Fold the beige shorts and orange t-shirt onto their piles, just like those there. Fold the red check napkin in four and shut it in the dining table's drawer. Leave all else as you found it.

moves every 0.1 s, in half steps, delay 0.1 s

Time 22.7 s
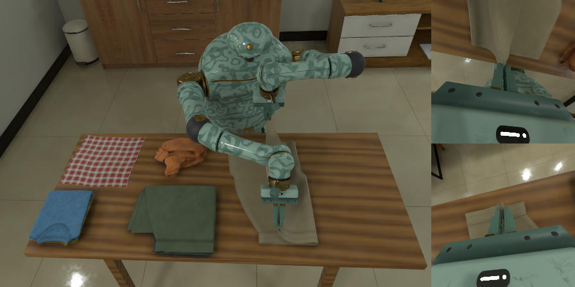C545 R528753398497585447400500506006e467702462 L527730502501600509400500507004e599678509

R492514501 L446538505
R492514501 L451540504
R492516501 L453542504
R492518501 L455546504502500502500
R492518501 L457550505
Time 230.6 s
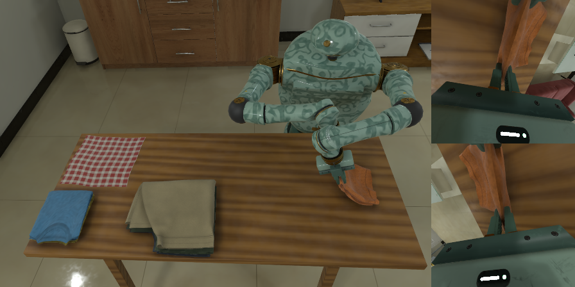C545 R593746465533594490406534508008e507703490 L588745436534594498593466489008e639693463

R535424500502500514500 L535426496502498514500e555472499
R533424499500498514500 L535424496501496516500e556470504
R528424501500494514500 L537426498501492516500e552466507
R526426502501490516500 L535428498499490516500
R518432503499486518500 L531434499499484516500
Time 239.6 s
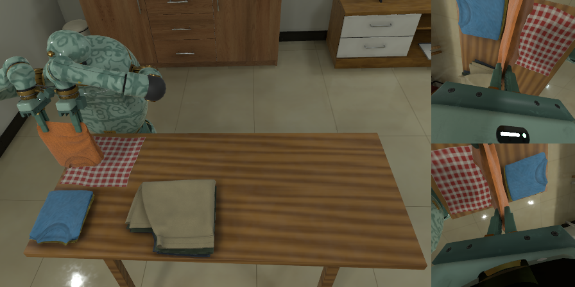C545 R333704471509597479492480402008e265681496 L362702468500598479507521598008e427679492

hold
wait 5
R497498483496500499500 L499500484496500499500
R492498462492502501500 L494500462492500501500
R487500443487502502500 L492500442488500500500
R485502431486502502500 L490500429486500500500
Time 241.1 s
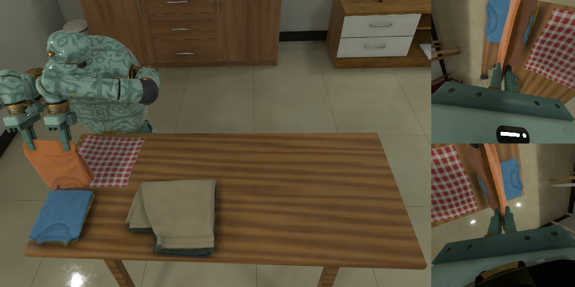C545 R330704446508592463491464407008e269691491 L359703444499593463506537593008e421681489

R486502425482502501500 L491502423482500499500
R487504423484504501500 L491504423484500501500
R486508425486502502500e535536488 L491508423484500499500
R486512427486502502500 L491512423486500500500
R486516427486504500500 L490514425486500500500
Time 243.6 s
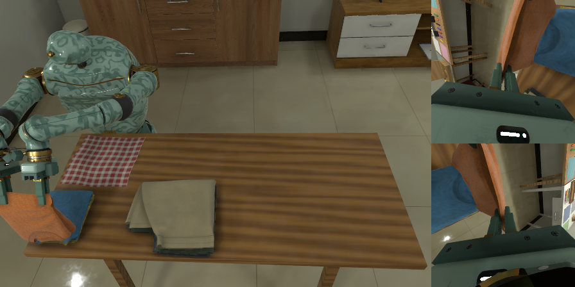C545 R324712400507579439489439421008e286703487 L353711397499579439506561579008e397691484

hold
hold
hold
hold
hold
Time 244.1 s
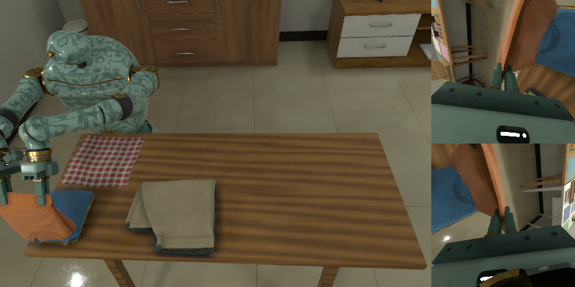C545 R324712400507579439489439421008e286703487 L353711397499579439506561579008e397691484

hold
hold
hold
hold
hold
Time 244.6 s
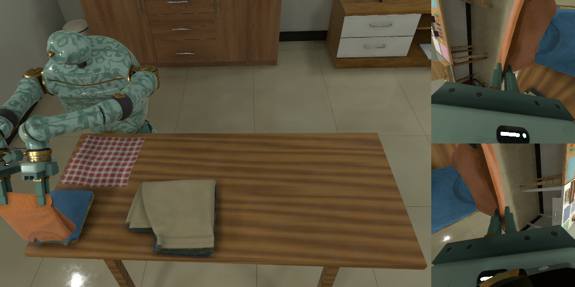C545 R324712400507579439489439421008e286703487 L353711397499579439506561579008e397691484

hold
hold
hold
R498500500 L502500498
R495500491 L500502490
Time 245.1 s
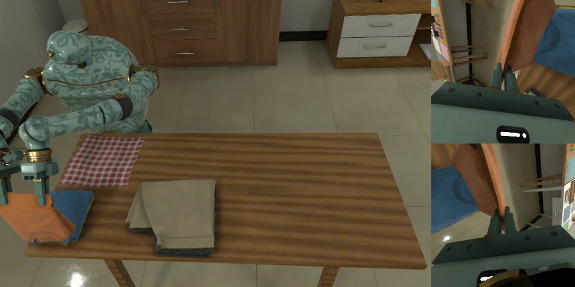C545 R324712400507579439489439421008e286703487 L353711397499579439506561579008e397691484

R493504481 L497508479
R492516476 L496520475
R493526481 L497534479
R495534493 L499542492
R499538508 L501542506
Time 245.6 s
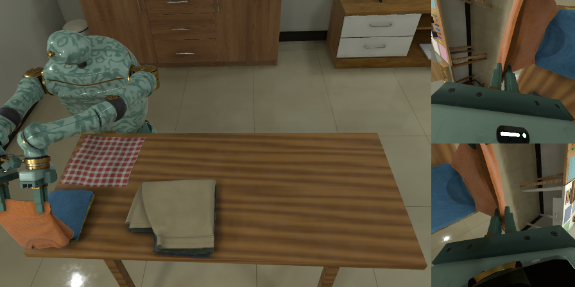C545 R323715395507579439489440421008e289702487 L352716392499579439506561579008e390694484

R499530528498504500500 L504532527498502500500
R501520543 L505522541e570504492
R502514549500504502500 L508518550500504498500
R501516551500504502500 L508516550
R501518551498504500500 L508518548500502500500
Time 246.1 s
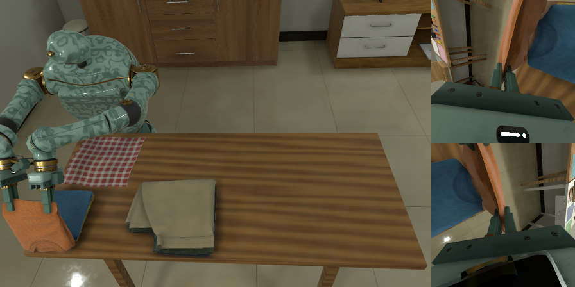C545 R323723403506578438488439422008e280714487 L352723399498578438507562578008e405697482

R502518549498504500500 L506518550
R502516549 L506518550498502498500
R504518549500504500500 L508522548
R502524545 L506524546
R503528543498502500500 L507526544500502500500
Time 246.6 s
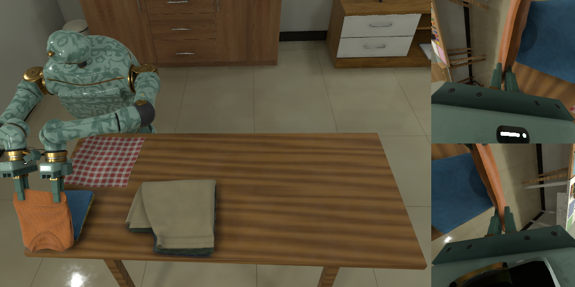C545 R324728416504577436486437423008e271723488 L353728412497577436509564577008e417699482

R503530543498504502500 L507530542e532502505
R503532543 L505532539498502498500e525496506
R501532539 L505532539e520504503
R502534537498504500500 L506534538e520510503
R502538535 L506540534500502500500e520512503
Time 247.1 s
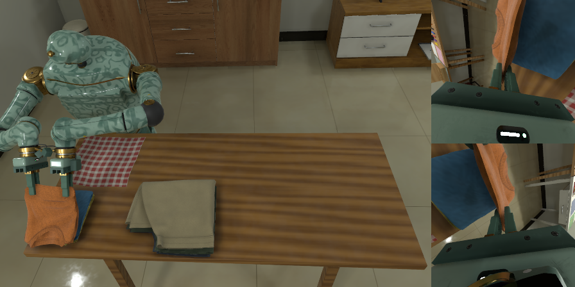C545 R325738428503576435485436424008e265731491 L354737424496576436510564576008e425701483

R502540535 L507540532498502500500e516518501
R503542533500502500500 L505540531e514520500
R501542529498504502500 L505542529498502498500
R501542531 L505542531
R503542531498504500500 L505542531498502500500
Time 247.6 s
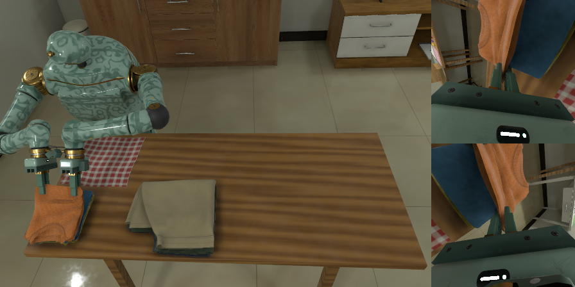C545 R326749437502575434484435426008e262739494 L354748432495575435511566575008e428706484

R502538527 L504538527
R500534522498502502500 L504532523
R499526516 L503524517498500500500
R500518512498502500500 L504520513
hold
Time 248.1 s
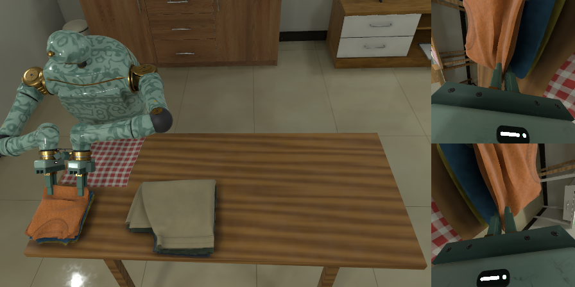C545 R326757443501574433483434427008e260744497 L355756437494574434511567574008e430710484

R499504504
hold
hold
R501496508 L503496507
R500490512 L504492513
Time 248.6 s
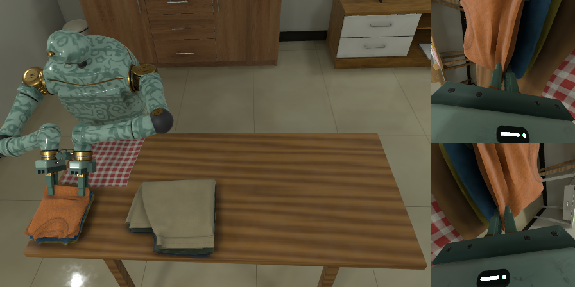C545 R326758443501574432483433427008e260744497 L355757438493574433511567573008e430710484

R501492508 L504494511
hold
hold
R500498502500502500522 L502498500500500498522
R500496502 L502496500
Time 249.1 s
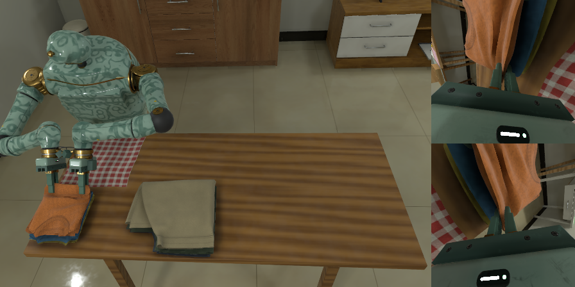C545 R326757445501574433483434427009e260744497 L355756440494574433511567574011e430709484

R500494502 L502496502
R502494502 L501496504
R501496504 L501496504
R501498506 L501498504
L499498504
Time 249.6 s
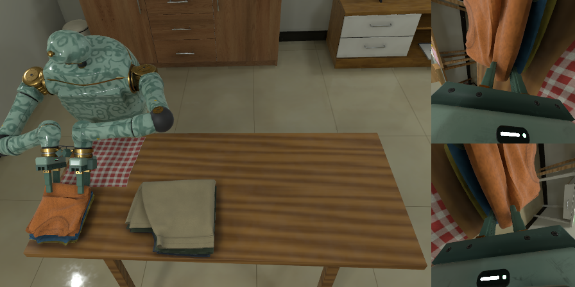C545 R326756445501574433482434427030e260743496 L356755440494574434511567574030e430709484

hold
hold
hold
R502496513504500501500 L500498512502500498500
R502496523508500499500 L502498525506500499500
R502496535513498498500 L504498535512500500500
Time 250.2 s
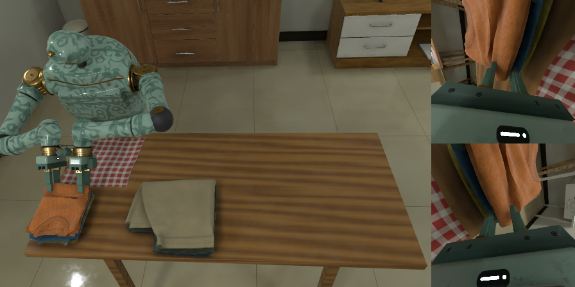C545 R326756448501576435483436425030e260742496 L355755443494576435512565575030e430708484

R503498543516498499500 L505498541516500499500
R504498545519500497500 L502496545519500497500
R504496547521500497500 L502494547521500497500e498482502
R504490545521498497500 L502490545519500497500
R503482541516498499500 L503484541516500499500
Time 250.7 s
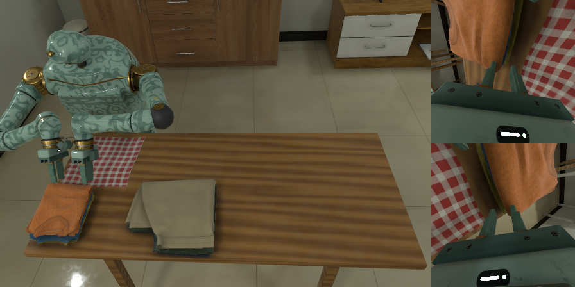C545 R327755459503585447483448416030e259736494 L356754454495585448512552584030e431705485

R503478533514498498500 L503478533514500498500
R504478527513500498500 L504478525511500498500
R503480519508500499500 L501482516508500499500
R502484513506500499500 L500486510
L501492506502500500500
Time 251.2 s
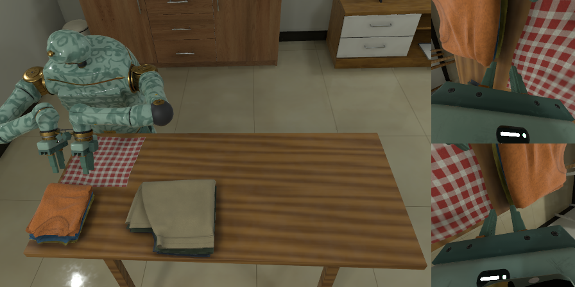C545 R328750466504590456483457411030e257726492 L357749461496590457513543589030e431702485

hold
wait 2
L500498500
R498498500 L498498498 B499500500
R497498495 L497500495 B498501500
R497498493 L497500495 B496502500
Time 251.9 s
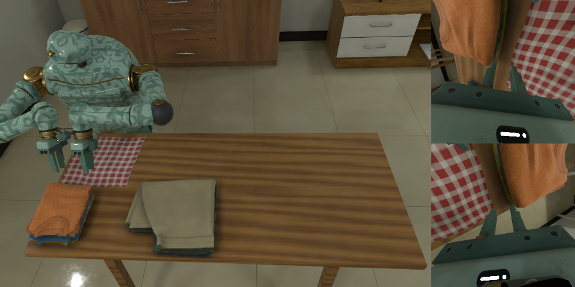C545 R327750466504590457483459411030e257725493 L357749461496590458513543590030e431701485

R495498493 L495498493 B495502500
R493498491 L493498491 B494502500
R492500486 L492498488 B493503500
R492500486e500516502 L492498486 B492504500
R492498486 L492498485500500500500 B492504500
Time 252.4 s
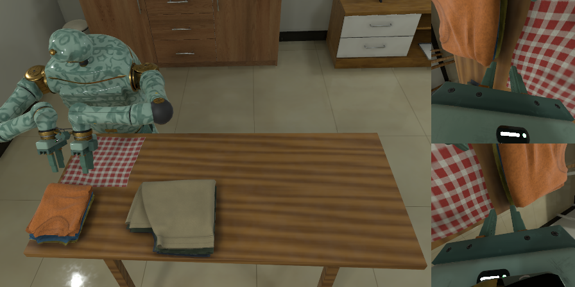C545 R327750466504590457483459411030e258727497 L356749461496591458513542590030e431702488

R491498482 L491498482 B491504500
R489500480 L487498480 B489505500
R489498480 L487498480 B488506500
R487498480 L490498478 B488506500
R486500477 L488500476 B487506500
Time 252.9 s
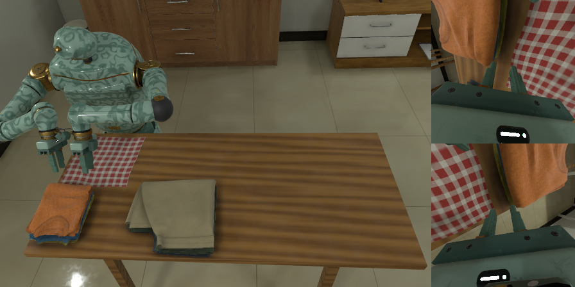C545 R328750466504590457483459411030e260729502 L357749461496591458513542590030e431702492

R484500475 L486500475 B486506499
R486498475 L486498475 B486506499
R484498473 L484498473 B486507500
R484500473e506518503 L484498473 B485507500
R486500473 L486498473 B485507500
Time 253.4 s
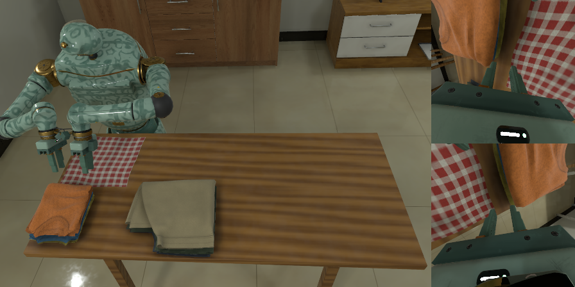C545 R327750466504590457483459411030e263732510 L356749461496591458513542590030e430703498

R484498473 L484498473 B485507500
R487498471500498500500 L485500471 B485507500
R484498473 L484500473 B485507500
R484498475 L486498473 B485507500
R484498473 L484498473 B485507500
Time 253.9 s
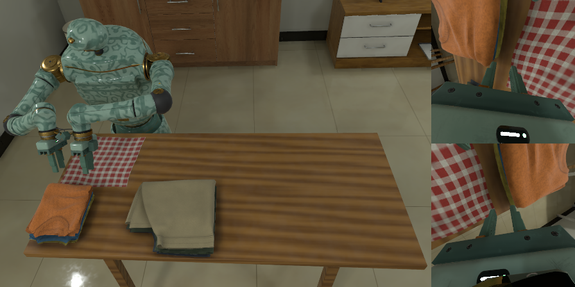C545 R327750466504591458483459410030e270735520 L357749461496591458513542590030e428704506

R486500473 L486498473 B486507500
R486500475 L486498475 B486506500
R488498476 L486498475 B486506499
R488498478 L486496477 B487506499
R487498480e510508500 L490498478 B488506500
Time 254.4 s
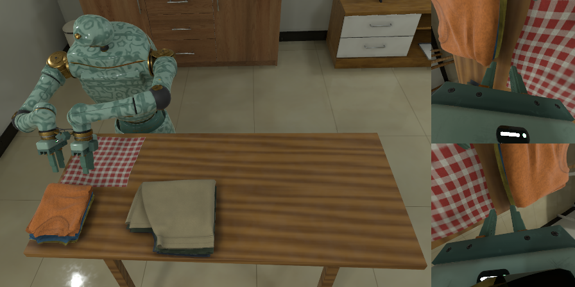C545 R328750466504591458483459410030e274736526 L357749461496591458513542590030e426704512

R487500480e508508499 L489498480 B489505500
R489498482e507504497 L489498482 B490505500
R491498484e505500497 L489498482 B490505500
R494498485e504500499 L493498483 B491504500
R492498486 L492498488 B492503500
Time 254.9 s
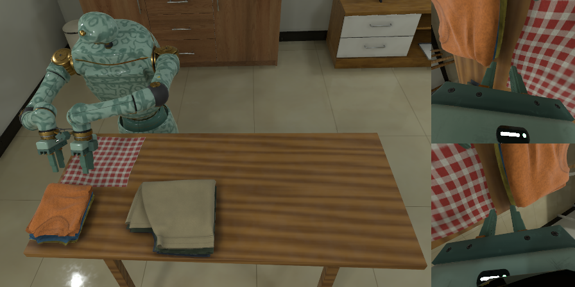C545 R328750466504590458483459410030e280737532 L357749461496591458514542590030e423705518

R492498488 L492500488 B493503500
R493498491 L493500491 B495503500
R497498493 L497498493 B496502500
R497500495 L499498494500498500500 B497501500
L498498498 B498501500
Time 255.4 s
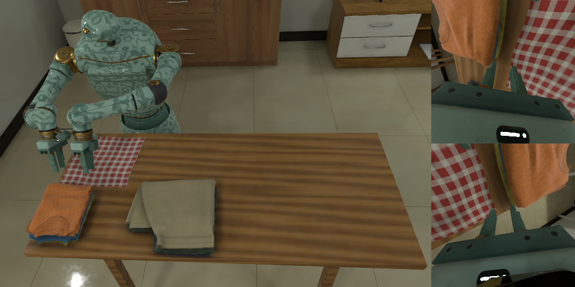C545 R328750466504590457483459411030e282737535 L357749461496591458513542590030e421705521

R500498500
hold
hold
hold
L500498502
hold
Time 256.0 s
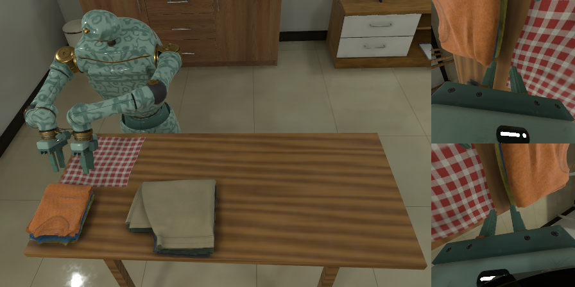C545 R328750466504590457483458411030e283737535 L357749461496591458513542590030e421705521

hold
R497502508508498501500 L517502509508498499500
R495510515515496505500 L536508516516496499500
R493518519525494508500 L554518517522496500500
R490526521531492507500 L564526517529494499500
R491532517534490506500 L571534512533492497500
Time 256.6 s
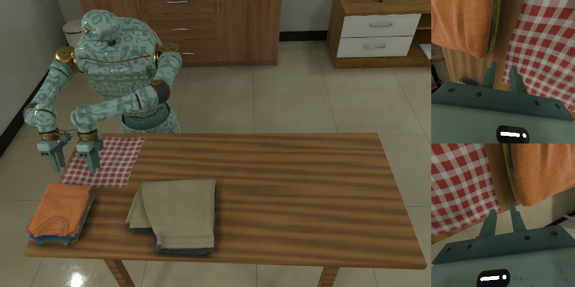C545 R326753469501596471488471405030e283733534 L366752464497596471510530595030e428706521

R492538513532490503500 L570538506533492497500
R493538507528492503500 L563540499529492499500
R493538503522494502500 L552538493523494498500
R496528499516494499500 L538530492516496499500
R498520500511496498500 L523520494511496498500
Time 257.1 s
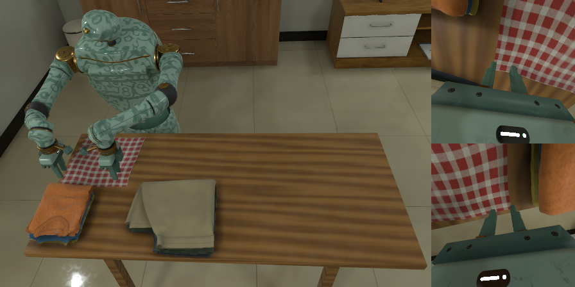C545 R324763471499600495496495400030e288731532 L381762464499600495504505600030e430709521

L513510498
R498502502 L504502501
hold
hold
R500504502 L504504501
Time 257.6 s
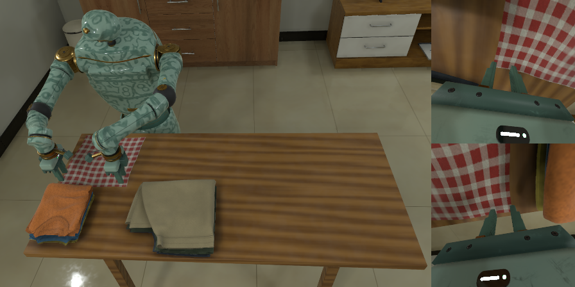C545 R324766471500600500497500400030e290732532 L385765464500600500503500600030e429711521

R499512504 L506512501500502500500
R501522506 L508522501
R499526504 L506526501500502500500
R500520502 L504520501
R500514502 L502510500
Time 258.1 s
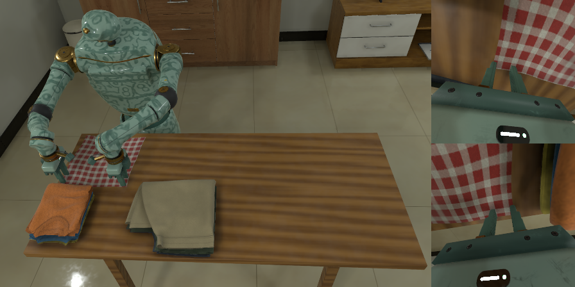C545 R324770471500600500497500400030e290735532 L386769463500600500504500600030e430713521

L502504500
L500502500
hold
hold
R499504504502500500493 L501502504500500500493
R501502508 L501502506
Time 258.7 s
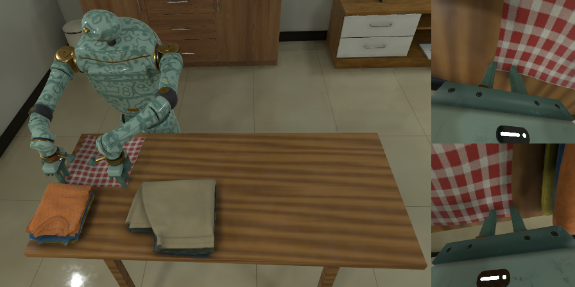C545 R324771472500600500497500400023e290736533 L386771464500600500504500600022e431714521

R500502510500500500493 L501502508500500500493
R500502510 L500502510
R500502510502500500494 L502502511500500500494
R500502510 L502502511
R501502508500500500497 L501502508500500500497
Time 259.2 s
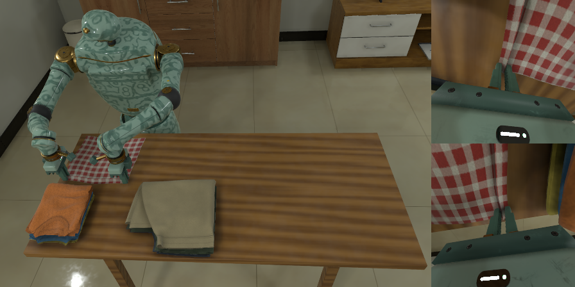C545 R324771474500600500497500400010e287736533 L387771466500600499504501600009e434714521

hold
R500502502500500500497 L502502502500500500497
R500502502 L502502502
hold
L500502502502500498504
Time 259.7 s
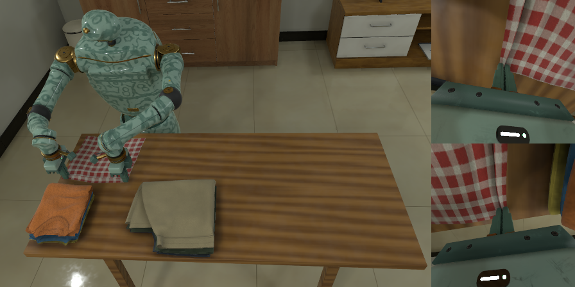C545 R324771474500600499497499400002e287737534 L387771466500600499504501600002e435714521

hold
R500502502502500500504 L502502502500500500500
hold
hold
hold
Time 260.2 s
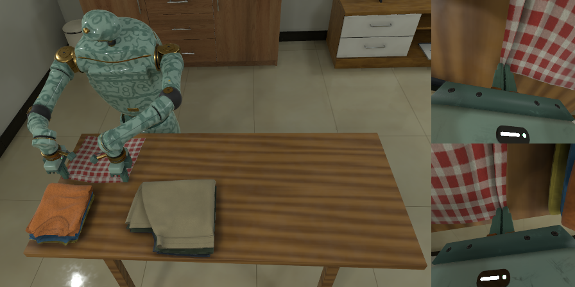C545 R324771475500600500497500400002e287736534 L387771466500600500504500600002e434714521

hold
R499492504502500500490 L501494504502500498490
R501482506504500501500 L501482506504500499500
R500470510506500499500 L501470508506500499500
R502462513508500499500e493460493 L502464513508500499500
R503470509508500499500e495460493 L500470510508500499500
